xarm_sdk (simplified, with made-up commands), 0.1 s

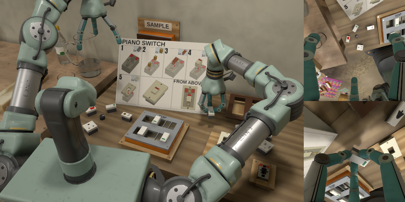R 535 -267 88, 2 0 -100, -98 -20 -2, 20, tips 0 -17 145, 17 9 145, -16 9 146. L 549 168 341, 0 0 -100, 0 -100 0, 142, tips 0 82 147, 71 -41 147, -71 -41 147. Base. Camera -273 -247 707, 78 21 -59, 23 -97 -4
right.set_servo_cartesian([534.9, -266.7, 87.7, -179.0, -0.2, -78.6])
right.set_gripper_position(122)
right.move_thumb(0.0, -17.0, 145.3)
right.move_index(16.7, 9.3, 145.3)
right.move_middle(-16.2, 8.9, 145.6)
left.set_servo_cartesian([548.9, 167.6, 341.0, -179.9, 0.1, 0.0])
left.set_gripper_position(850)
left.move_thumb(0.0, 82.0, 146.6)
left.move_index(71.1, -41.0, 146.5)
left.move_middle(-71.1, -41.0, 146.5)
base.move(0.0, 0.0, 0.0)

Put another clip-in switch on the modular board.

right.set_servo_cartesian([507.6, -209.4, 115.3, -177.1, -0.6, -88.6])
right.set_gripper_position(34)
right.move_thumb(0.0, -5.8, 139.9)
right.move_index(0.8, 1.0, 136.9)
right.move_middle(-0.3, -0.2, 137.1)
left.set_servo_cartesian([549.0, 167.6, 340.8, -180.0, 0.1, 0.0])
base.move(0.1, 0.0, 0.0)
